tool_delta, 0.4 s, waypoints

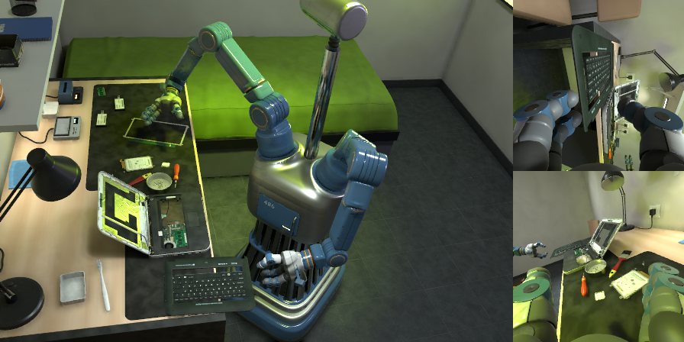R -251 1168 1577, -11 12 -99, -95 29 14, 115, tips 0 -72 116, 15 70 117, -15 70 117. L 148 1274 962, -94 31 -16, -30 -95 -6, 45, tips 0 35 116, 15 -33 117, -15 -33 117. Camera 1324, 6 67 74, 100 -9 0

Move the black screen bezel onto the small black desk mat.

R500500500 L502470537490497501501t500500501i500500500m500500500
